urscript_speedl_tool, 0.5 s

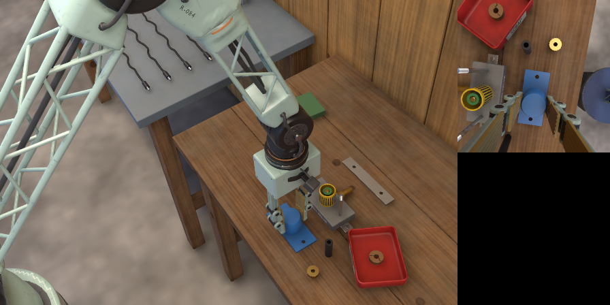R 15 1091 704, 0 100 0, -86 0 -52, 51. Camera 1140, -9 76 64, 99 12 0

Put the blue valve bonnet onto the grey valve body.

speedl(in_tool([0.001, -0.002, -0.083, 0.00, 0.00, 0.00]), a=5)
rq_move(194)
